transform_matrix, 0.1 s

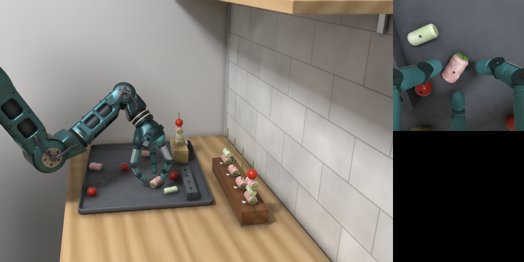R 499 123 42, 8 -7 -99, -76 65 -10, 48, tips 0 -33 152, 28 16 152, -28 16 153. Base. Camera 355 -980 587, 22 91 -35, 97 -24 1
matrix: -0.650 -0.755 0.079 0.499 -0.760 0.647 -0.066 0.123 -0.002 -0.103 -0.995 0.042; gripper: 0.048; thumb: 0.000 -0.033 0.152; index: 0.028 0.016 0.152; middle: -0.028 0.016 0.153
base: 0.000 0.000 0.000

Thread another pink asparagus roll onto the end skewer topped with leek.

matrix: -0.650 -0.755 0.081 0.498 -0.760 0.647 -0.065 0.124 -0.003 -0.104 -0.995 0.026; gripper: 0.047; thumb: 0.000 -0.031 0.152; middle: -0.027 0.016 0.153
